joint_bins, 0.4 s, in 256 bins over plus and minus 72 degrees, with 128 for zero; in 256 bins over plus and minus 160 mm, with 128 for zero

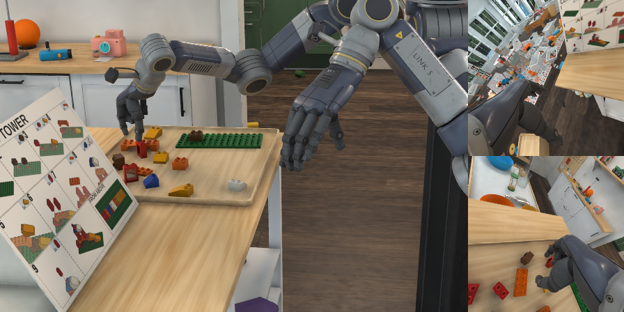R joints 21 57 -51 68 5 -104 84, 616 -260 94, 2 2 -100, 41 -91 -1, 28, tips 15 17 124, 15 77 125, 6 43 75, -10 40 66, -22 39 59. L joints 77 60 -51 131 50 -115 44, 369 345 231, 0 0 -100, -91 -42 -1, 96, tips 15 12 123, 21 -106 124, 4 -106 125, -13 -107 122, -28 -104 102. Torso joints 558. Base. Camera 714 1312 617, -20 -91 -36, -97 23 -4

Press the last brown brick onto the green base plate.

104 148 134 70 131 134 131 76 128 128 128 128 128 128 128 128 128 128 128 128 128 128 128 128 128 128 128 128 128 128 255 128 128 128 128 128 128 128 128 128 128 128 128 128 128 128 128 128 128 128
